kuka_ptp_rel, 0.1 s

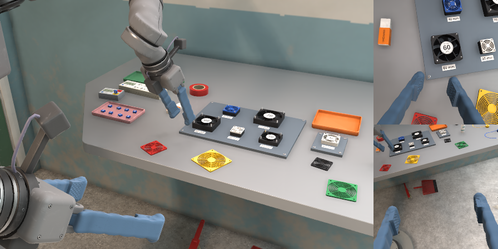R joints 37 65 -27 103 -92 79 -68, 546 -272 192, 31 75 -58, 93 -37 1, 124. L joints 109 36 -127 117 -134 96 112, 497 255 66, 22 37 -90, 86 -51 0, 40. Camera 747 -659 537, -22 86 -47, 97 24 -1

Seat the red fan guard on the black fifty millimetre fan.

L: PTP_REL {A1 -0.89, A2 -1.25, A3 1.09, A4 1.41, A5 -0.09, A6 0.30, A7 1.63}
L: GRIP(35.9)
